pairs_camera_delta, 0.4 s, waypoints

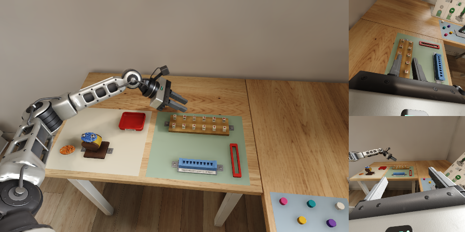R 158 374 240, 5 -74 67, 98 -10 -18, 110. L 33 -40 778, 83 40 38, -9 78 -62, 28. Camera 715, -3 -62 -78

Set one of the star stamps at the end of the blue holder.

R: position x=+0 y=+0 z=+0 rotation rx=+0.0 ry=+0.0 rz=+0.0 | L: position x=+145 y=+56 z=+21 rotation rx=+0.0 ry=+0.6 rz=-0.2
